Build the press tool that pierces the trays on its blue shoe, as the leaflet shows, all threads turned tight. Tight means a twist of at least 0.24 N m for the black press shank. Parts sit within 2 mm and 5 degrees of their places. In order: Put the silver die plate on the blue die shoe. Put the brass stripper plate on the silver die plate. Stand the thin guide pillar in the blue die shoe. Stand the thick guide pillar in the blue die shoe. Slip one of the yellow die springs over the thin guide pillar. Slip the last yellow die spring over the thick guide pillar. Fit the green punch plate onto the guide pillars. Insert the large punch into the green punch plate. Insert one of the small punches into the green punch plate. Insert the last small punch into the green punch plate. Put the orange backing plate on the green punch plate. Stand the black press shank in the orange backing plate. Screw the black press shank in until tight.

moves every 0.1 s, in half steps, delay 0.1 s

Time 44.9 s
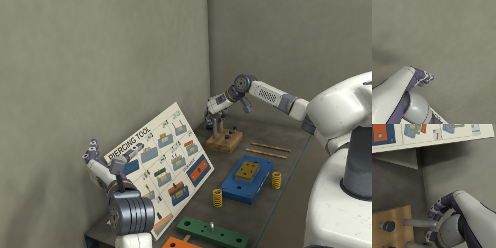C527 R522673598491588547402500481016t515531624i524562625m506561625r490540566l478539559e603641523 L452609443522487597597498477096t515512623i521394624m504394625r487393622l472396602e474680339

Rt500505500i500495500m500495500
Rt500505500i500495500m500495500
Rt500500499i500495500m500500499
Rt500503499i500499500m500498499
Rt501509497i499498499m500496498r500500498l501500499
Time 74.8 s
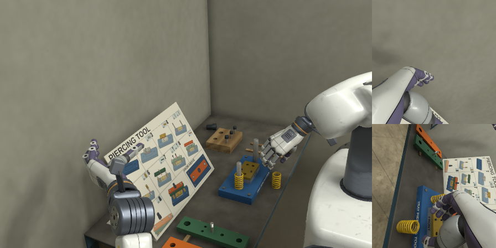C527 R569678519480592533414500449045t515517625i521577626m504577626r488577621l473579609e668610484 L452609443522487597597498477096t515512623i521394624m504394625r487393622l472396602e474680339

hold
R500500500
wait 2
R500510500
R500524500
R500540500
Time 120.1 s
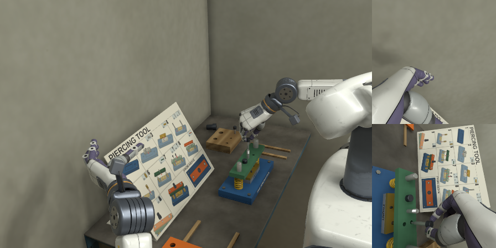C527 R547663538490590542405504468003t515534625i516559626m507544564r490542558l478541552e651613503 L452609443522487597597498477096t515512623i521394624m504394625r487393622l472396602e474680339

R500512500
R500510500
R500510500
R500510500
R500512500
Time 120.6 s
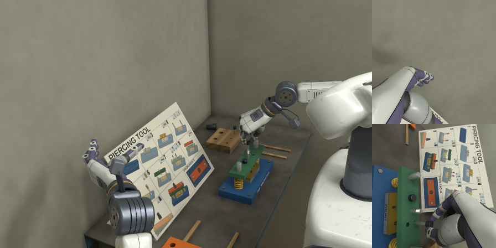C527 R547666538490590542405504468003t515534625i516559626m507544564r490542558l478541552e651613504 L452609443522487597597498477096t515512623i521394624m504394625r487393622l472396602e474680339

R500512500
R500512500
R500512500
R500510500
R500510500
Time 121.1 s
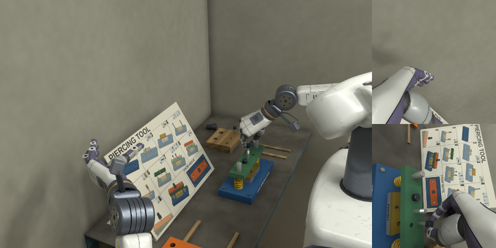C527 R547668538490590542405504468003t515534625i516559626m507544564r490542558l478541552e651613504 L452609443522487597597498477096t515512623i521394624m504394625r487393622l472396602e474680339

R500510500
R500512500
R500512500
R500512500t499509497r500501500
R500510500
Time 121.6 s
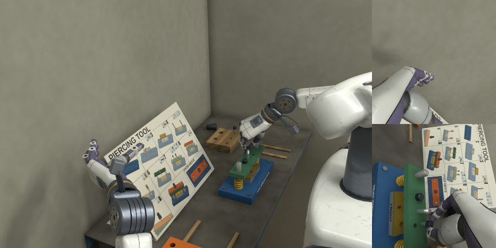C527 R547672538490590542405504468003t515534625i516559626m507544564r490542558l478541552e650613504 L452609443522487597597498477096t515512623i521394624m504394625r487393622l472396602e474680339

R500510500
R501510498
R500512500
R500512500
R500512500
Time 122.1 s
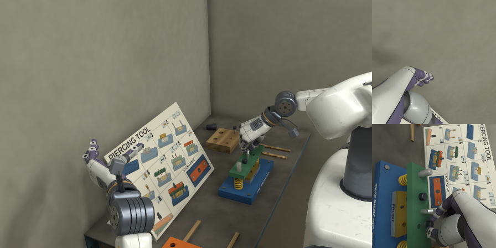C527 R546674538489590542405504468003t514534624i516559626m507544564r490542558l478541552e650613504 L452609443522487597597498477096t515512623i521394624m504394625r487393622l472396602e474680339

R500510500
R500500500
Rt501509498
hold
hold
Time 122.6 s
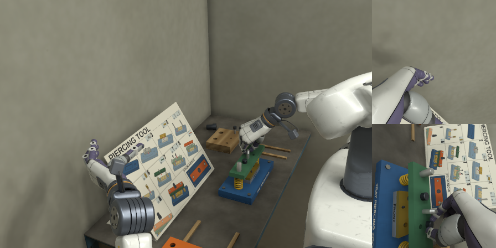C527 R546675538490590542405504468003t514534625i516559626m507544564r490542558l478541552e650613504 L452609443522487597597498477096t515512623i521394624m504394625r487393622l472396602e474680339

hold
hold
R500498500t501508498i501493498
Rt501504499i501497499
R500496500t500499500i500501500
R500494500t500497500i500502500
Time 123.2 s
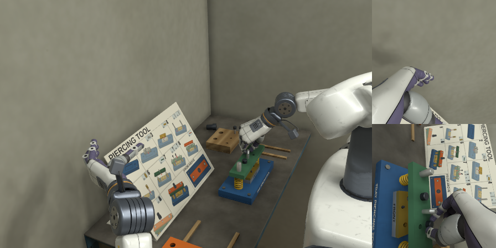C527 R546674538490590542405504468004t515533625i516560626m507544564r490542558l478541552e650613504 L452609443522487597597498477096t515512623i521394624m504394625r487393622l472396602e474680339

R500482500t500495500i499504500
R502470505t500492499i499508499m500500502r500500502l500500502
R499462531t500494500l500500503
R498462563i500504500m500499507r500497504l500499503
R496480591501498503500t501500500m500500505r500498504l500500503
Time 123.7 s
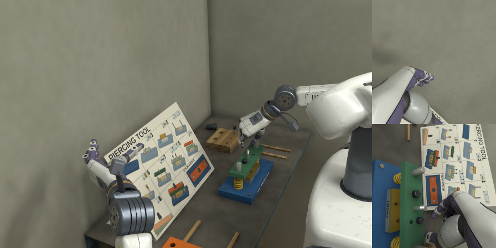C527 R546667544490590542405504468016t514525625i515568625m507544567r490542560l478541555e649615505 L452609443522487597597498477096t515512623i521394624m504394625r487393622l472396602e474680339

R496502607m500500504r500500502l500500502
R495516613503498504500m500500502r500500502
R494516615m500500502r500500502l500500501
R495516613504498502500m500500502r500499503
R497516614504498502500m500500502r500500502l501500501
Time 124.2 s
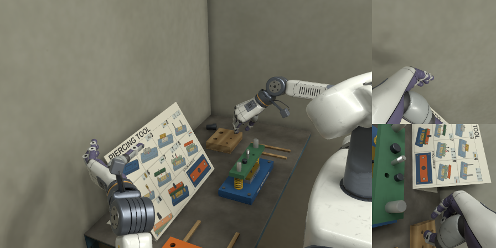C527 R545669572486589543406502466015t515526624i515568626m507544572r490540564l478541557e638627514 L452609443522487597597498478096t515512623i521394624m504394625r487393622l472396602e474680339

R497516614
R495514613504500502500m499500502r500500501
R496514612504500502500l500499501
R497514601504500502500
R497512576
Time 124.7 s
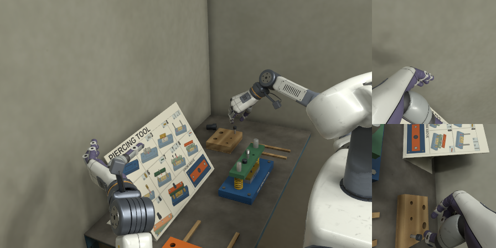C527 R544674602483588543406500465015t515526624i515568626m506543574r490540566l478540559e614640522 L452609443522487597597498478096t515512623i521394624m504394625r487393622l472396602e474680339

R497506551502500501500
R499500527l501499501
hold
hold
R502500501
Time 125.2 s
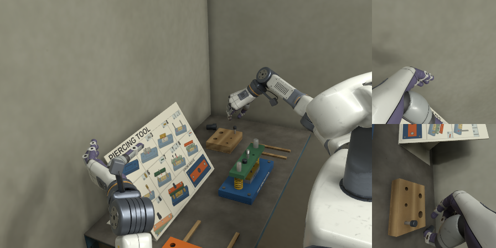C527 R544674607483588544407500464015t515526624i515568626m506543574r490540566l479539560e603639523 L452609443522487597597498477096t515512623i521394624m504394625r487393622l472396602e474680339

hold
R502506501
R503516499
R503530499
R500544500
